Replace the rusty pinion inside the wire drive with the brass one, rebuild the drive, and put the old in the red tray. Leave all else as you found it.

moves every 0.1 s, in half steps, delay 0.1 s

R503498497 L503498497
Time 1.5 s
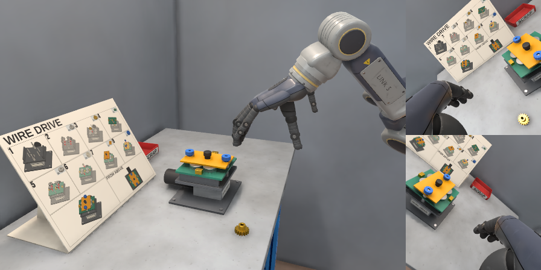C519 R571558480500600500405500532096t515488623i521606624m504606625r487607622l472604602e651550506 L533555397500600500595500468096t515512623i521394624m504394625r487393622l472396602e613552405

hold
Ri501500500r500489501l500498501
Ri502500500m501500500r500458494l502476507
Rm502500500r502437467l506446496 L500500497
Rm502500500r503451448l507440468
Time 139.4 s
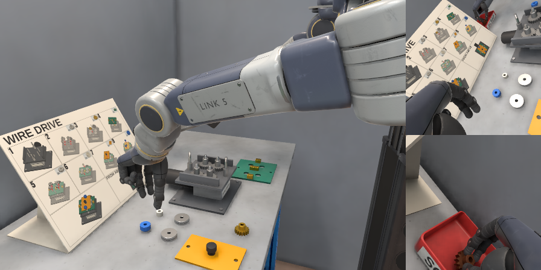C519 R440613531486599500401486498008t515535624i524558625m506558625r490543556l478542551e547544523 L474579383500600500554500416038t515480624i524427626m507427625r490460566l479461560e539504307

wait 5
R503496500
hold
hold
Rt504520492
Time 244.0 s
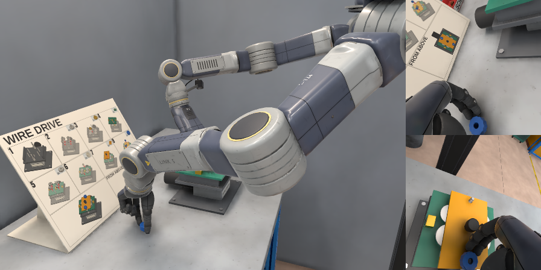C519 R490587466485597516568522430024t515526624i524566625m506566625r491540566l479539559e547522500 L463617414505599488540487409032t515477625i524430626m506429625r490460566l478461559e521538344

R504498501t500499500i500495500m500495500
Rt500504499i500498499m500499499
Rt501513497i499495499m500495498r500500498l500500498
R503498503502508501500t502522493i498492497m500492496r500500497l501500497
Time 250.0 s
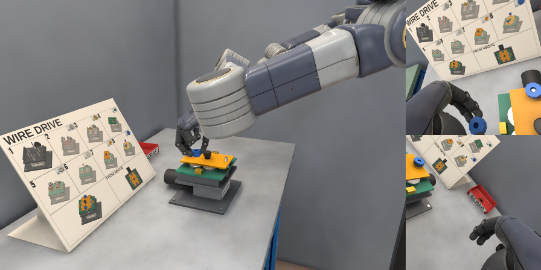C519 R536573521500600500400500501070t515505624i524589625m507589625r490540566l479539560e632496547 L502577445511599505592488536018t514470624i524437626m506436625r490458556l478458551e507528371

L586504560500408497500e499474644
Re500510500 L577504555498416499500e509466628
R501498496 L555520537498440499500e512476587
L532532518500466497500e510490544
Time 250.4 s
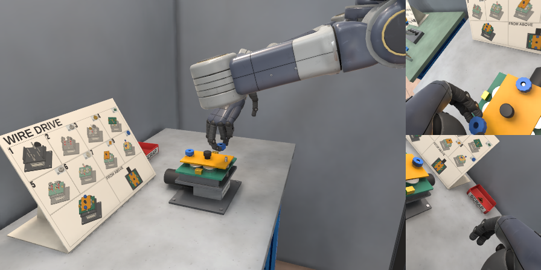C519 R536573522500600500400500501070t515505624i524589625m507589625r490540566l479539560e632497547 L515579455507599510564488576018t514470624i524437626m506436625r490458556l478458551e509522397

L515522504500484497500e506500518
Le502500507
hold
L501500498
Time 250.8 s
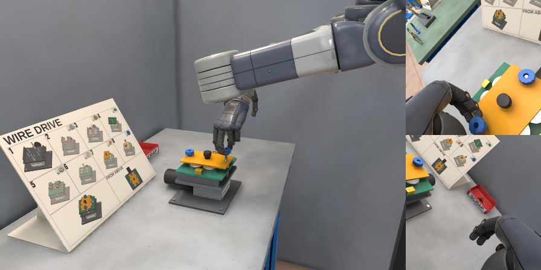C519 R536573521500600500400500501070t515505624i524589625m507589625r490540566l479539560e632497547 L517582456507599510558488581018t514470624i524437626m506436625r490458556l478458551e509522400

Lt504478492m499511495r500499500
hold
R501500496 L501500496
hold
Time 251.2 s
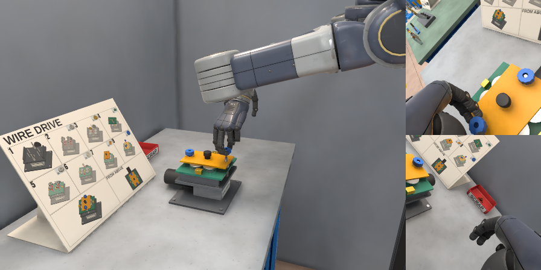C519 R536573521500600500400500501070t515505624i524589625m507589625r490540566l479539560e632498547 L517582456507599510558488580018t515470624i524437626m506436625r490457556l478458551e509522400

hold
hold
L503500497502500501500
L504500495501500508500e498486506
L504502495500500516500e499474517
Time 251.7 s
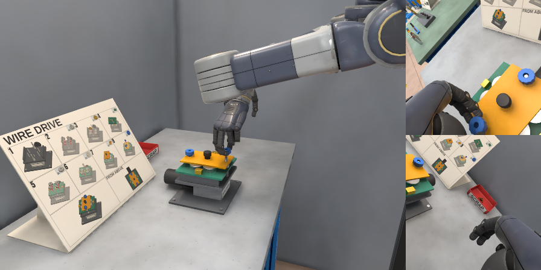C519 R536574521500600500400500501070t515505624i524589625m507589625r490540566l479539560e632498547 L517583456506599510558488580018t515470624i524437626m506436625r490457556l478458551e509521400

L505506497500500513500
L504508498
L503510497
L500510497
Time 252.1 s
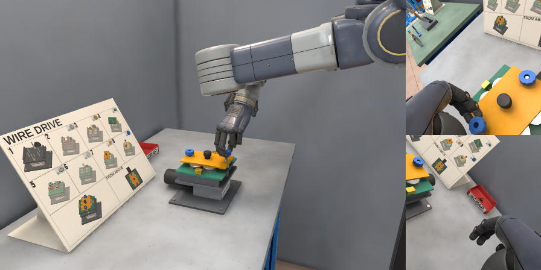C519 R536573521500600500400500501070t515505624i524589625m507589625r490540566l479539560e632498547 L517584456499599510559492580018t515470624i524437626m506436625r490457556l478458551e509520402

Lt502478493m500510496
hold
hold
hold
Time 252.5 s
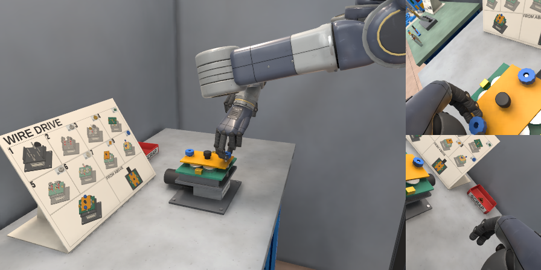C519 R536573521500600500400500501070t515505624i524589625m507589625r490540566l479539560e632498547 L517585456499599510559492580018t515470624i524437626m506436625r490457556l478458551e510521402

hold
L501498496
hold
hold
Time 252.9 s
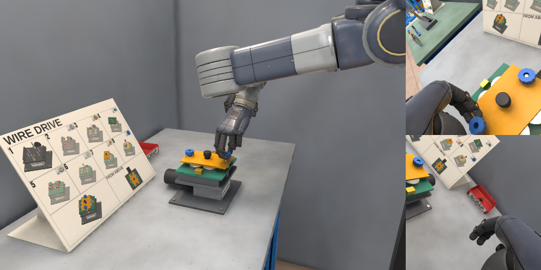C519 R536573521500600500400500501070t515505624i524589625m507589625r490540566l479539560e632498547 L517585455499599510559492580018t515471624i524437626m506436625r490457556l478458551e510521401

hold
L500504497
L500510497
L503508497
L503502497500508500500
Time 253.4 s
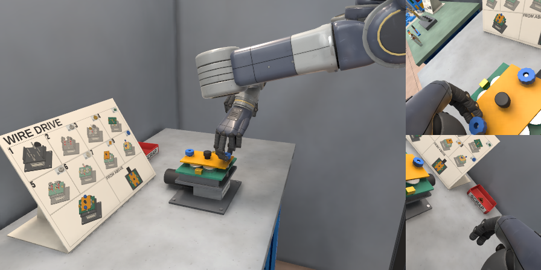C519 R536573521500600500400500501070t515505624i524589625m507589625r490540566l479539560e632498547 L517586456499599510559492580018t515471624i524438626m506437624r490457556l478458551e510521402

L500502497500550500500e487476481
L498502496500594500500
L498502496500614500500e474452443
L497502497500618500500e476446431
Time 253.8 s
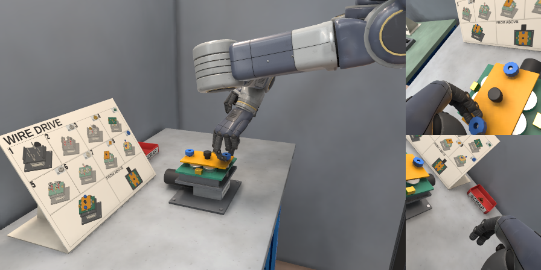C519 R536573521500600500400500501070t515505624i524589625m507589625r490540566l479539560e632498547 L517586456504599510589493545018t515471624i524438626m506437624r490457556l478458551e506514394

L498502499500618500500e479440421
L498502499498618499500
L498502499497618497500t501477492m500508497e495442418
L500502500497614497500e499432435
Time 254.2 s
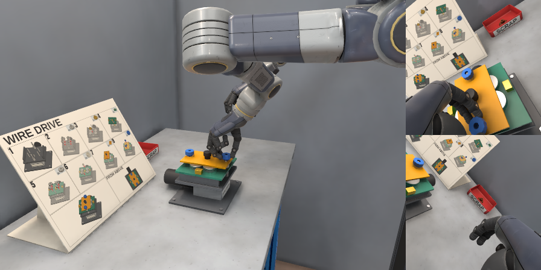C519 R536573521500600500400500501070t515505624i524589625m507589625r490540566l479539560e632498547 L517586456510599502591491459018t515471624i524438626m506437624r490457556l478458551e502501377

L501502498497598497500
L501504498497580497500e506438492
L503504497496572499500
L503504497497562500500
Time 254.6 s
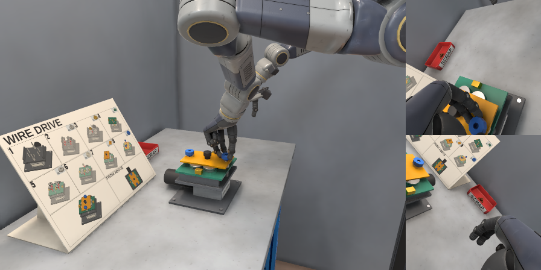C519 R536574521500600500400500501070t515505624i524589625m507589625r490540566l479539560e632498547 L517587456510599491543488410018t515471624i524438626m506437624r490457556l478458551e504487375

L500502497497552500500
L500502497497546500500e498510496
L500504497499544502500e488560461
L501502496498544499500e487582453
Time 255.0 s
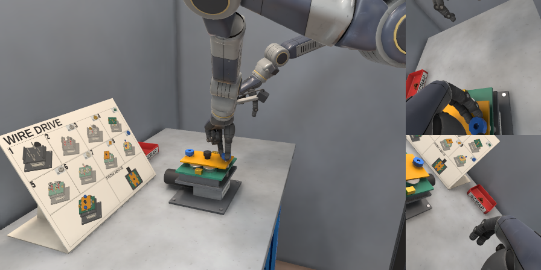C519 R536573521500600500400500501070t515505624i524589625m507589625r490540566l479539560e632498547 L517587456504599487502487401018t514471624i524438626m506437624r490457556l478458551e504487374

R498498496 L501502498497552500500e492600460
L501502498496570502500e500622469
L503502497496586505500e507626498
L503504497496598505500
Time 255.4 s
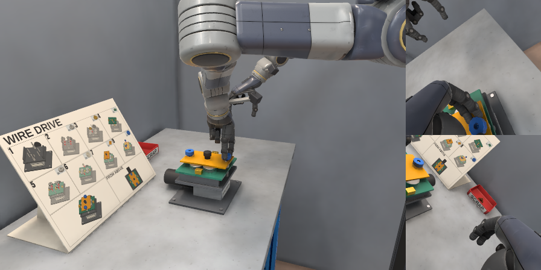C519 R535573521500600500400500501070t515505624i524589625m507589625r490540566l479539560e632498548 L517587456495599485454484413019t514471624i524438626m506437624r490457556l478458551e504511368

L504502495496610505500
L504502495498616506500
L502502494499618507500e502498577
L502502494501618508500
